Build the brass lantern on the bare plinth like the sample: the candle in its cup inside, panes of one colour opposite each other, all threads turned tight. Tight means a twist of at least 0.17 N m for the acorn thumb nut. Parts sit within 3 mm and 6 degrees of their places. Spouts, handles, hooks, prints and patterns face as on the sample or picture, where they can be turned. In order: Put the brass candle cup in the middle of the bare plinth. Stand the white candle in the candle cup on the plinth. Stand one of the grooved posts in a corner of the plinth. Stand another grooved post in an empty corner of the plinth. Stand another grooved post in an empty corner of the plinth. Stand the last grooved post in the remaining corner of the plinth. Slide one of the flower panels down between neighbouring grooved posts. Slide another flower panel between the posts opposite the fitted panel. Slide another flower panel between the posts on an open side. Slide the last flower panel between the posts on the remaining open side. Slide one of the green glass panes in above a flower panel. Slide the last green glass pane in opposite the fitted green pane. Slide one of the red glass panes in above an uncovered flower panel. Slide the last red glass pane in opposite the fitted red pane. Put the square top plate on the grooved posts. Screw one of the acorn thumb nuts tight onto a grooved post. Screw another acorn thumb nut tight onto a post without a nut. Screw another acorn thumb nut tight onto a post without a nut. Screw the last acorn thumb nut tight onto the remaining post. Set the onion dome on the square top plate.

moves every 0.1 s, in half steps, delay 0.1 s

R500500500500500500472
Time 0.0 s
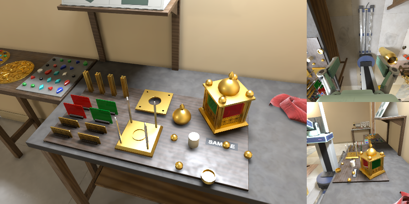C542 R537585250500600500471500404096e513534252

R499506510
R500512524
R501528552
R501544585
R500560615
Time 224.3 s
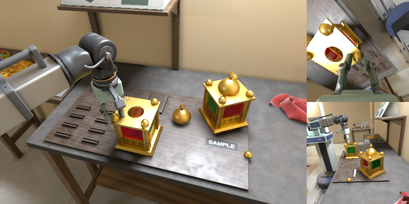C542 R463619370500600500429500430034e445564353

R500500500500356500500
R500500500500358500500
R500500500500358500500
R500500500500356500500
R500500500500356500500
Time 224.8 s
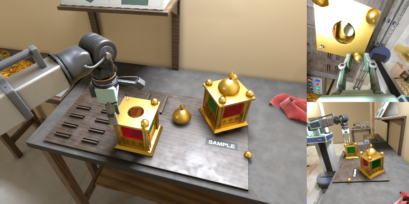C542 R463619370500600500525500403034e445564353

R500500500500356500500
R500500500500356500500
R500500500500356500500
R500500500500356500500
R500500500500358500500
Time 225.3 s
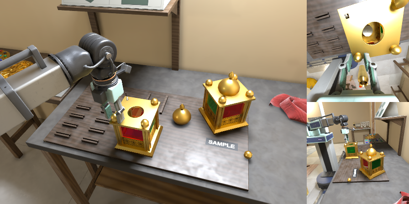C542 R463619370500600500596500473034e445564353

R500500500500358500500
R500500500500356500500
R500500500500356500500
R500500500500356500500
R500500500500356500500
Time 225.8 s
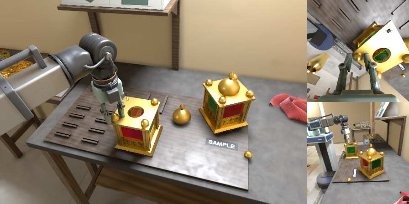C542 R463619370500600500571500570034e445564353

R500500500500356500500
R500500500500356500500
R500500500500358500500
R500500500500372500479
R500500500500450500500
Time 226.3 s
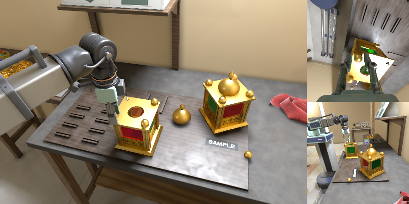C542 R463619370500600500485500599034e445564353

R500500500500538500500
R500500500500608500500
R500500498500634500500
R500500498500642498500
R500500498500644498500
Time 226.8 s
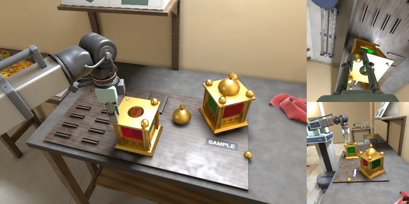C542 R462619371500600500514500599024e445564353

R500500498500644500500
R500500498500644500500
R500500498500644500500
R500500498500644500500
R500500498500644500500
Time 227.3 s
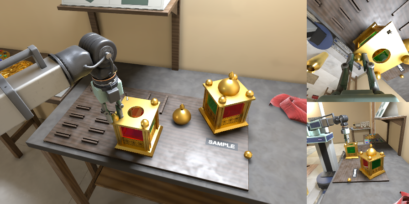C542 R463619371500600500593500537024e445564353

R500500498500644500500
R500500498500644500500
R500500498500644500500
R500498498500644500500
R500498498500644500500
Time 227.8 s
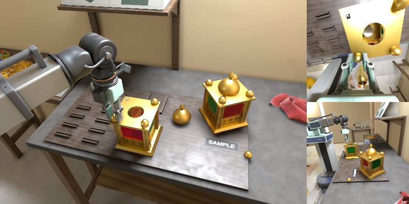C542 R463619371500600500585500447024e445564353

R500498498500644500500
R500498498500644500500
R500498498500644500500
R500498498500642500500
R500498498500642500500
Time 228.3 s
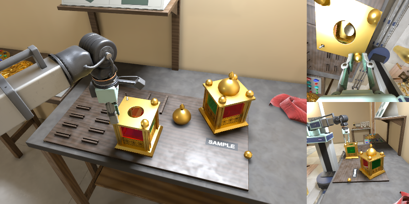C542 R463619370500600500486500401024e445564353

R500498500500644500500
R500498500500644500500
R500498500500644500500
R500498500500644500500
R500498500500644500500
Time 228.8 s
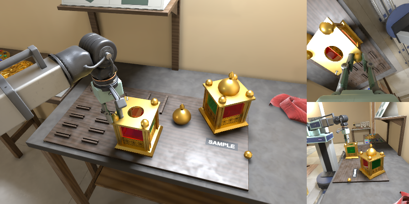C542 R463619370500600500407500463024e445564353

R500498500500644500500
R500498500500636500500
R500498500500598500500
hold
hold
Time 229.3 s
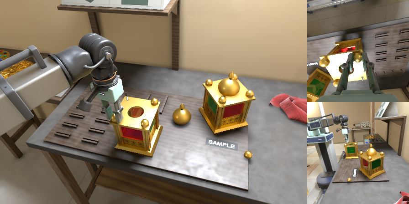C542 R463619370500600500414500551024e445564353

hold
hold
R500498500500454500510
R500498500500408500500
R500498500500370500500
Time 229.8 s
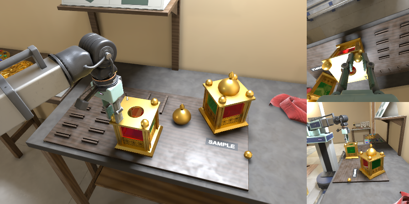C542 R463619370500600500413500550024e445564353

R500500500500360500500
R500500500500358500500
R500500500500356500500
R500500498500356500500
R500500500500356500500
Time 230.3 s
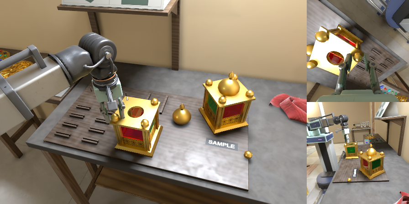C542 R463619370500600500416500446034e445564353

R500500500500356500500
R500500500500356500500
R500500500500356500500
R500500500500358500500
R500500500500358500500
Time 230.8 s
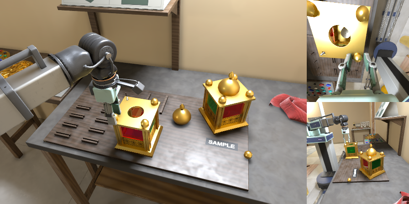C542 R463619370500600500505500400034e445564353

R500500500500358500500
R500500500500356500500
R500500500500356500500
R500500500500356500500
R500500500500356500500
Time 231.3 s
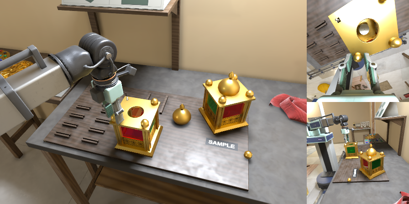C542 R463619370500600500589500454034e445564353

R500500500500356500500
R500500500500356498500
R500500500500356498500
R500500500500356498500
R500500500500356500500
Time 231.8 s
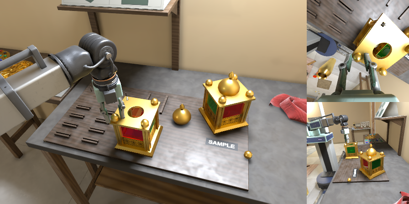C542 R463619370500600500584500554034e445564353

R500500500500358500500
R500500500500358500500
R500500500500358500500
R500500500500356500500
R500500500500372500479
